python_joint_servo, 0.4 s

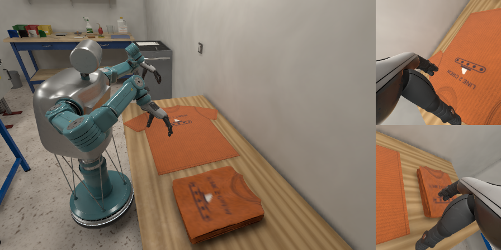R joints 123 49 -85 120 75 -104 91, 502 -226 1061, 0 0 -100, 91 -42 0, 96, tips 15 -12 123, 21 106 124, 4 106 125. L joints 88 71 -29 140 89 -108 60, 384 291 1080, 0 0 -100, -100 0 0, 96, tips 15 12 123, 21 -106 124, 4 -106 125. Torso joints 217. Base. Camera 598 -922 1566, 4 82 -56, 100 -1 6
right.servo_j([2.140, 0.855, -1.481, 2.095, 1.301, -1.808, 1.582])
right.gripper.move(0.096)
right.move_thumb(0.015, -0.012, 0.123)
right.move_index(0.021, 0.106, 0.124)
right.move_middle(0.004, 0.106, 0.125)
left.servo_j([1.537, 1.244, -0.511, 2.443, 1.555, -1.888, 1.055])
left.gripper.move(0.096)
left.move_thumb(0.015, 0.012, 0.123)
left.move_index(0.021, -0.106, 0.124)
left.move_middle(0.004, -0.106, 0.125)
torso.move(0.217)
base.move(0.000, 0.000, 0.000)

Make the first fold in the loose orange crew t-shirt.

right.servo_j([2.210, 0.922, -1.567, 1.975, 1.283, -1.841, 1.585])
left.servo_j([1.539, 1.243, -0.511, 2.442, 1.555, -1.890, 1.055])
